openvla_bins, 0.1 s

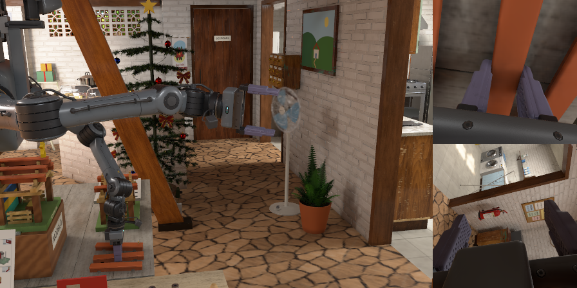R 137 -77 1077, 97 14 -22, 5 -93 -37, 94. L -396 452 1763, 1 97 25, 15 24 -96, 33. Base. Camera 1692, -1 -97 -25

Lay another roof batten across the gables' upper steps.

128 128 128 128 128 128 255 127 115 128 128 128 128 0 128 128 128
